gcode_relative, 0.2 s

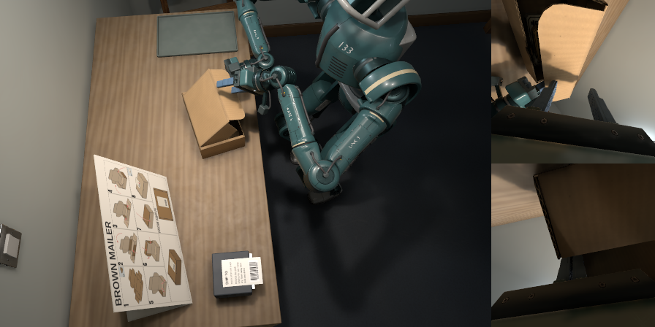R 497 -125 959, 100 2 -6, -2 100 -2, 2. L 461 -17 1061, 65 -50 -57, 66 0 75, 60. Base. Camera 647 688 2083, -13 -39 -91, -94 33 0

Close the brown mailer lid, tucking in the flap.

T1 G91 G1 X0.2 Y0.0 Z0.4 A0.2 B0.0 C-0.2 S0.0
T2 G91 G1 X4.4 Y-0.4 Z-7.1 A0.0 B0.0 C0.0 S59.4
